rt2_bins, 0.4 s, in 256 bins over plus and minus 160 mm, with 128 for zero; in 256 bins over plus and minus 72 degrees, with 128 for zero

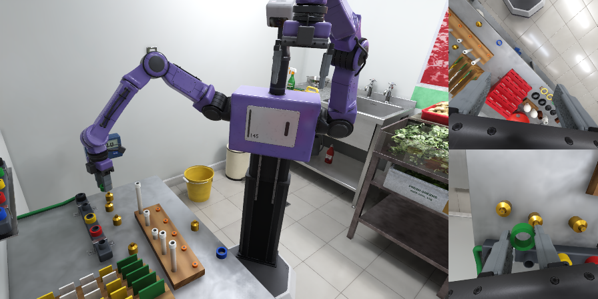R 401 -584 99, -1 1 -100, 34 94 0, 35. L 459 74 582, 0 0 -100, 0 100 0, 94. Base. Camera 1106 76 704, -87 -23 -44, -28 96 4

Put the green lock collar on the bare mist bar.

0 175 109 143 128 128 128 168 128 128 128 128 128 128 0 128 128 128
